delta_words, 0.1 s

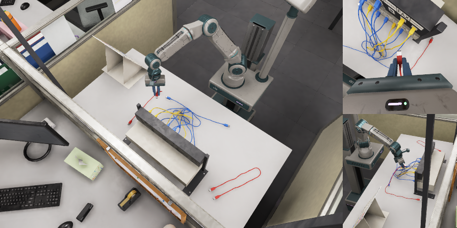R -131 1174 785, 1 97 -25, -100 1 0, 13. Base. Camera 1431, -3 88 48, 100 4 0

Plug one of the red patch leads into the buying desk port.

R right 29 up 4 near 25 cw 9 close 13 B500500500
